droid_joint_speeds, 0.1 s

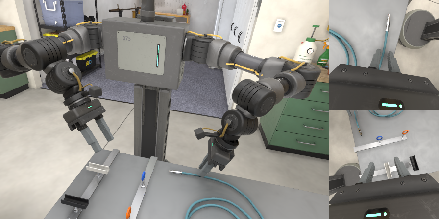R joints 83 17 -71 96 -70 -6 -105, 556 34 135, 16 58 -80, 99 -5 16, 56. L joints 87 60 -91 109 -72 9 -128, 472 333 33, 1 -33 -95, -100 -3 0, 21. Torso joints 695. Camera 977 285 514, -86 -16 -48, -22 97 7

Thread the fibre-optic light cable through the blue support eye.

[0.00, 0.00, 0.00, 0.00, 0.00, 0.00, 0.00, 0.49, -0.12, -0.01, -0.03, -0.05, 0.10, -0.08, -0.07, 0.83, 0.000]
